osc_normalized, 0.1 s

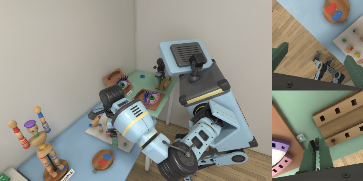R 391 -424 830, 0 -1 -100, -44 -90 1, 8. L 501 427 998, 1 0 -100, 34 -94 0, 110. Base. Camera 299 818 1492, 22 -82 -53, -97 -26 -1

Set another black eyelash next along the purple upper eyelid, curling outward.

[0.076, 0.145, -0.011, 0.002, 0.002, -0.071, 1.00, 0.000, 0.000, 0.000, 0.000, 0.000, 0.000, -1.00, 0.000, 0.000, 0.000]
